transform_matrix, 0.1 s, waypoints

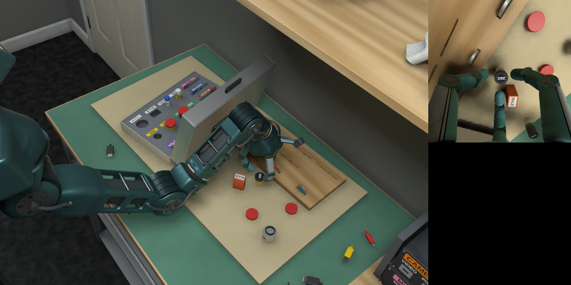R 639 -34 935, 2 -9 -100, -97 -22 0, 43, tips 0 -30 152, 26 15 152, -26 15 153. Base. Camera 92 -593 1900, 38 55 -75, 83 -55 1
matrix: 0.223 -0.975 0.019 0.639 -0.970 -0.224 -0.089 -0.034 0.091 0.001 -0.996 0.935; gripper: 0.043; thumb: 0.000 -0.030 0.152; index: 0.026 0.015 0.152; middle: -0.026 0.015 0.153
base: 0.000 0.000 0.000

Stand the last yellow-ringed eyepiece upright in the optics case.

matrix: 0.226 -0.974 0.021 0.633 -0.971 -0.227 -0.081 -0.035 0.084 -0.002 -0.996 0.928; thumb: 0.000 -0.028 0.152; index: 0.025 0.014 0.152; middle: -0.025 0.015 0.152
